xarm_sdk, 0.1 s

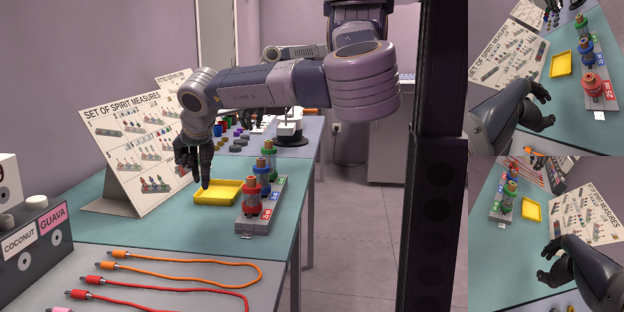R 392 -269 135, 0 0 -100, 49 87 0, 30, tips 15 25 124, 23 69 126, 6 70 125, -10 41 66, -21 39 60. L 393 270 133, 1 -1 -100, -50 87 -1, 30, tips 15 -24 124, 24 -69 126, 6 -70 125, -10 -40 66, -21 -39 60. Base. Camera 98 1115 447, 24 -93 -28, -97 -24 -4
right.set_servo_cartesian([391.7, -268.8, 134.6, 179.8, -0.2, 150.8])
right.set_gripper_position(265)
right.move_thumb(15.4, 24.7, 124.1)
right.move_index(23.5, 69.4, 125.7)
right.move_middle(6.4, 69.6, 125.5)
right.move_ring(-10.0, 40.6, 66.4)
right.move_little(-21.0, 38.7, 59.9)
left.set_servo_cartesian([392.5, 269.6, 133.4, -179.5, 0.1, -150.0])
left.set_gripper_position(269)
left.move_thumb(15.0, -24.0, 124.2)
left.move_index(23.9, -69.4, 125.6)
left.move_middle(6.5, -69.5, 125.3)
left.move_ring(-9.8, -39.9, 65.7)
left.move_little(-21.0, -38.8, 60.1)
base.move(0.0, 0.0, 0.0)

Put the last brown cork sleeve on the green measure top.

right.set_servo_cartesian([392.0, -270.0, 133.1, 179.9, 0.1, 150.5])
right.set_gripper_position(267)
right.move_middle(6.5, 69.8, 125.5)
right.move_ring(-10.0, 40.7, 66.4)
right.move_little(-20.7, 38.6, 59.9)
left.set_servo_cartesian([392.4, 269.8, 133.3, -179.5, 0.1, -150.0])
left.set_gripper_position(273)
left.move_thumb(15.2, -24.1, 124.3)
left.move_index(23.9, -69.7, 125.6)
left.move_middle(6.4, -69.6, 125.3)
left.move_ring(-9.9, -40.1, 65.2)
left.move_little(-20.7, -38.8, 60.1)
base.move(-0.2, 0.0, 0.0)
